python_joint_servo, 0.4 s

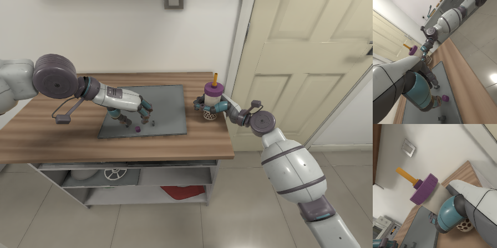R joints 65 19 -40 93 95 -39 31, 731 163 58, -35 93 -12, 94 35 -1, 0, tips 29 49 148, 30 68 150, 6 58 148. L joints 67 94 -45 133 86 -36 -24, 557 338 76, 28 7 -96, -51 86 -9, 32, tips 22 -32 153, 30 -84 154, 6 -84 154. Torso joints 374. Camera 230 28 484, 65 24 -72, 34 -94 0
right.servo_j([1.133, 0.340, -0.698, 1.623, 1.651, -0.689, 0.539])
right.gripper.move(0.000)
right.move_thumb(0.029, 0.049, 0.148)
right.move_index(0.030, 0.068, 0.150)
right.move_middle(0.006, 0.058, 0.148)
left.servo_j([1.174, 1.638, -0.788, 2.319, 1.509, -0.632, -0.418])
left.gripper.move(0.032)
left.move_thumb(0.022, -0.032, 0.153)
left.move_index(0.030, -0.084, 0.154)
left.move_middle(0.006, -0.084, 0.154)
torso.move(0.374)

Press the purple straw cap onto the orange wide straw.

right.servo_j([1.131, 0.339, -0.697, 1.621, 1.654, -0.689, 0.538])
right.move_thumb(0.033, 0.070, 0.139)
right.move_index(0.029, 0.053, 0.145)
left.servo_j([1.165, 1.656, -0.799, 2.335, 1.467, -0.609, -0.418])
left.move_thumb(0.022, -0.031, 0.153)
left.move_index(0.030, -0.085, 0.154)
left.move_middle(0.006, -0.085, 0.154)
